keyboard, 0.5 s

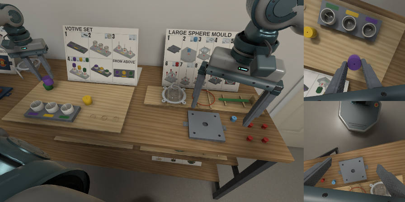R 187 310 259, 0 100 0, -88 0 47, 128. L -503 414 561, 0 100 0, -94 0 -33, 39. Base. Camera 1406, 0 72 69, 100 0 0

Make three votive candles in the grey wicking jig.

L> a27 f4 s85 q2 x5
